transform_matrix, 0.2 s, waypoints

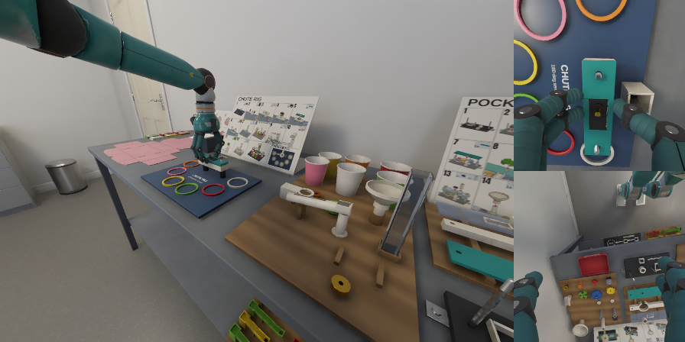R 284 -332 370, 0 0 -100, 0 100 0, 126, tips 0 -75 146, 12 74 147, -12 74 147. L 452 589 71, -1 1 -100, 100 9 -1, 29, tips 0 22 145, 12 -25 147, -12 -24 146. Base. Head 46 24. Camera 172 66 270, 64 66 -41, 72 -70 0
right matrix: -1.000 -0.001 -0.001 0.284 -0.001 1.000 -0.004 -0.332 0.001 -0.004 -1.000 0.370; gripper: 0.126; thumb: 0.000 -0.075 0.146; index: 0.012 0.074 0.147; middle: -0.012 0.074 0.147
left matrix: -0.095 0.995 -0.014 0.452 0.995 0.095 0.009 0.589 0.010 -0.013 -1.000 0.071; gripper: 0.029; thumb: 0.000 0.022 0.145; index: 0.012 -0.025 0.147; middle: -0.012 -0.024 0.146
base: 0.000 0.000 0.000
head: 0.800 0.419

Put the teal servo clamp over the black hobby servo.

right matrix: -1.000 -0.001 -0.001 0.285 -0.001 1.000 -0.004 -0.332 0.001 -0.004 -1.000 0.370
left gripper: 0.014; thumb: 0.000 0.018 0.144; index: 0.012 -0.021 0.146; middle: -0.012 -0.019 0.145
